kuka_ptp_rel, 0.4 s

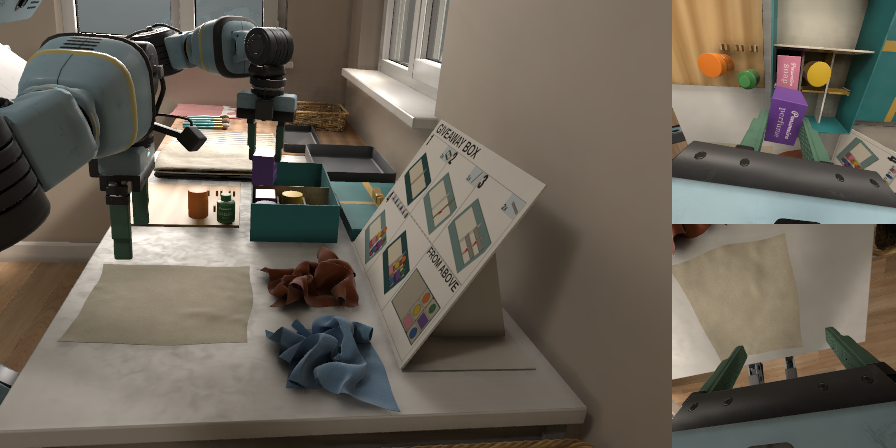R joints 139 43 -82 125 108 -98 84, 402 -158 150, 0 0 -100, 0 -100 0, 110. L joints 145 38 -97 84 104 -97 126, 585 236 162, -1 0 -100, 98 -18 -1, 41. Torso joints 264. Base. Camera 552 -887 444, 15 92 -35, 99 -14 7

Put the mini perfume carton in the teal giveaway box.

R: PTP_REL {A1 -0.01, A2 -0.05, A3 -0.01, A4 0.00, A5 -0.01, A6 0.00, A7 0.04}
L: PTP_REL {A1 -2.24, A2 -9.94, A3 -1.50, A4 -16.19, A5 -0.72, A6 0.75, A7 2.01}
L: GRIP(38.0)
